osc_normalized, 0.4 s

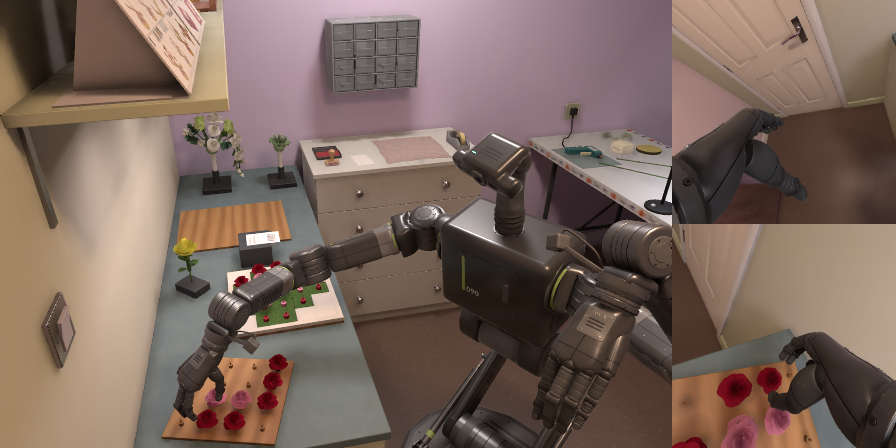R 714 -303 80, 0 0 -100, 100 6 0, 53, tips 15 13 124, 23 81 125, 6 81 125, -10 40 66, -22 39 59. L 454 331 420, 0 0 -100, -100 0 0, 96, tips 15 12 123, 21 -106 124, 4 -106 125, -13 -107 122, -28 -104 102. Base. Camera 1027 518 973, -58 -66 -48, -75 67 -3

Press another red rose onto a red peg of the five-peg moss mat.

[0.005, -0.011, -0.168, 0.000, 0.000, 0.000, -0.10, 0.000, 0.000, 0.000, 0.000, 0.000, 0.000, 0.000, 0.000, 0.000, 0.000, 0.000, 0.000, 0.000, 0.000, 0.000, 0.000, 0.000, 0.000, 0.000, 0.000, 0.000, -1.00, 0.000, 0.000, 0.000, 0.000, 0.000, 0.000, 0.000, 0.000, 0.000, 0.000, 0.000, 0.000, 0.000, 0.000, 0.000, 0.000, 0.000, 0.000]
